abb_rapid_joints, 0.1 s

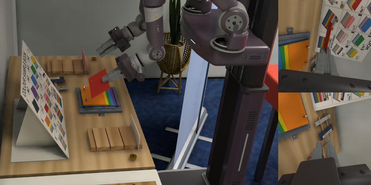R joints -13 12 77 86 10 -49 -87, 485 -120 171, 81 5 -59, 59 -3 81, 13. L joints -17 42 39 108 12 -64 -85, 496 102 157, 82 -5 -57, 57 2 82, 1. Torso joints 823. Base. Camera 770 1662 996, -22 -84 -49, -97 21 9
T_ROB_R: MoveAbsJ [-13.1,11.9,76.9,86.3,9.9,-49.3,-87.2], vmax, fine, tool0;
T_ROB_R: g_MoveTo 12.8;
T_ROB_L: MoveAbsJ [-16.7,41.8,38.7,108.2,12.0,-64.1,-84.7], vmax, fine, tool0;
T_ROB_L: g_MoveTo 0.8;
Set_torso [823.1];
Set_base [0.0,0.0,0.0];

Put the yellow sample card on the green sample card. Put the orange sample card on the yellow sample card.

T_ROB_R: MoveAbsJ [-6.1,6.4,71.8,91.0,2.2,-37.9,-86.0], vmax, fine, tool0;
T_ROB_L: MoveAbsJ [-26.5,53.3,40.6,96.9,23.0,-74.1,-83.9], vmax, fine, tool0;
T_ROB_L: g_MoveTo 0.0;
